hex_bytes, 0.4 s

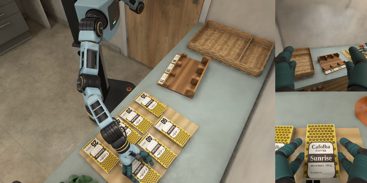R 15 824 224, 52 74 -43, -64 0 -77, 78, tips 19 -47 131, 19 47 131, -19 43 131, -19 -44 131. L 157 459 1254, 59 7 -80, -80 -5 -60, 112, tips 19 66 131, 19 -66 131, -19 -66 131, -19 66 131. Base. Camera 1687, 0 79 62, 100 0 0

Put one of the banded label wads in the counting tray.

98A7B96378008008004DA800800800800800800800800800800800800801803803800800800000800800800800800800800800800800800800800800800
